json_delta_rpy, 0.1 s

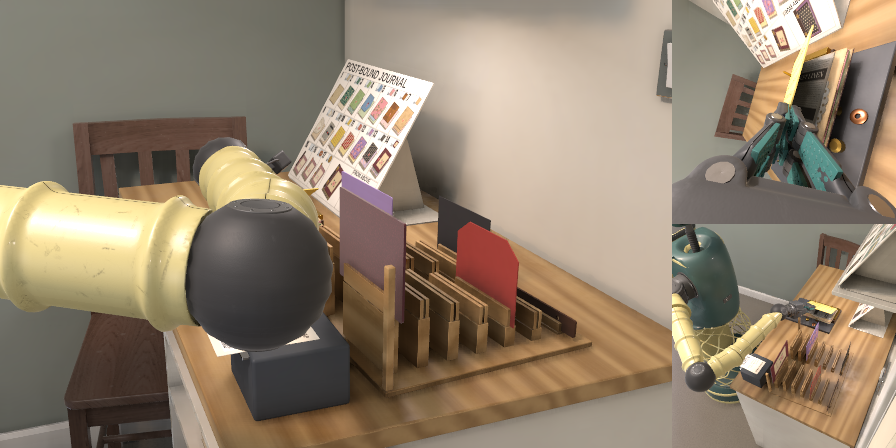R 581 244 105, 19 89 -43, 8 -45 -89, 1. Base. Camera 505 -993 463, 17 93 -31, 98 -18 0

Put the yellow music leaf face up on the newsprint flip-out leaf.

{"arm": {"grip": 0.14}}
